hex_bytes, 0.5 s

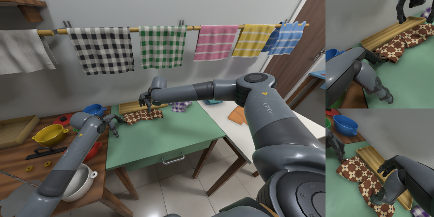R -109 444 539, -8 100 -4, -60 -2 80, 63, tips 16 7 123, 27 87 125, 6 87 124, -13 40 66. L -265 515 436, 33 94 5, 11 2 -99, 95, tips 16 11 123, 28 -96 126, 6 -105 125, -13 -40 67. Base. Head -17 40. Camera 1319, 0 64 77, 100 0 0

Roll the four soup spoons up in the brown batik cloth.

B329838EE7EE8D380F571800800800800800800800800800800800800800800800800800800045800800800800800800800800800800800800800800800800800
